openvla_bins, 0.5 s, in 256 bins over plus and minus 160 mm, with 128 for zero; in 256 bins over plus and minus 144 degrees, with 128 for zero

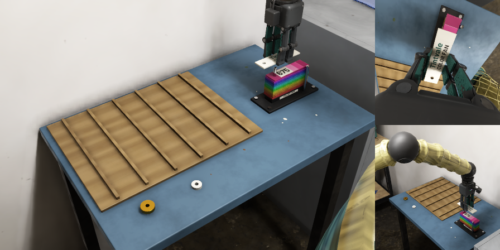R 239 -190 1116, 2 78 63, 57 51 -65, 35. Base. Camera 1500, -3 -77 -64

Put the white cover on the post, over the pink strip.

152 130 140 128 128 128 62 128 128 128
